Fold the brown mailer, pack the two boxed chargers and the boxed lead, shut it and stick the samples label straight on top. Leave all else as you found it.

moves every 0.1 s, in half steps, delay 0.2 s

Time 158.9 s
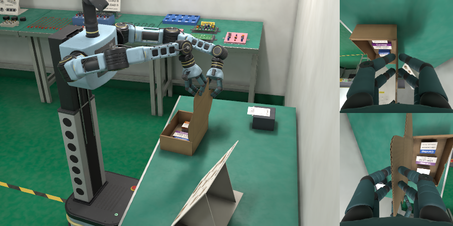C532 R526722653534593486414537535005t519489631i519510631m481510631r481489631e438667628 L545750696476580444592500461007t519513630i519489630m481489630r481512630e495700771

R442526519480500449500t500506497i500492496m500491496r500510495e460462469 Lt500495500
R439538522478500445500t500517490i500476485m500476485r500527484 L496498499t500496500i500499500
R444552520477498444500t500527482i500464472m500464472r500540469 Lt500496501
R449564518477498441500t500529480i500464470m500464470r500542464 Lt500495497i500510496m500512495r500489496
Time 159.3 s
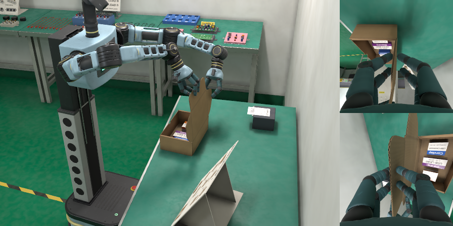C532 R520723656554581476425559531000t519490631i519506630m481506630r481490631e432662622 L544750696477580444592500461006t519508631i519485631m481484632r481516631e495700771

R463576512478498442500i500465470m500465470r500541465 Lt500485491i500528486m500530485r500472486
R477584506478498445500 Lt500477483i500538474m500541472r500462474
R492578500480498449500t500527482r500541466 Lt500475482i500536473m500537473r500468475
R496566499481498454500t500526483i500463467m500463467r500540467e550576529 Lt500475482i500536472m500536473
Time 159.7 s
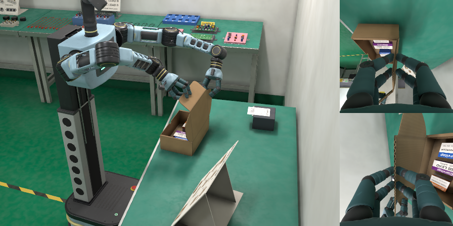C532 R512731659577554467450584520000t518493629i519504629m481504629r481492630e432660622 L544750697477580444592500461000t519505629i519491629m481490630r481504627e495700770

R500554497485500461500t500525485i500461466m500462466r500539469e541576521
R501542496490500470500t500524485i500461464m500461464e530570512 Lt500476483i500536471
R501532496494500483500
Rt500525484i500462466m500462466r500539468
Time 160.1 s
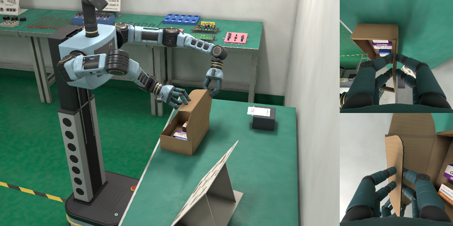C532 R512740659589528463474596511000t518494628i519506630m481506631r481493629e440671627 L544750696477580444592500461000t519504629i519492629m481491629r481503627e495700770

hold
hold
hold
hold
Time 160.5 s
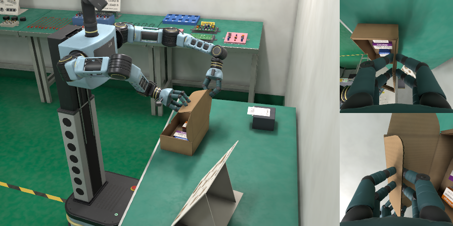C532 R512741659591520463481598508000t518493628i519506630m481506631r481493629e442677628 L544750696477580444592500462000t519504629i519492629m481491629r481503627e495700770

hold
L501500499
L503500497
hold
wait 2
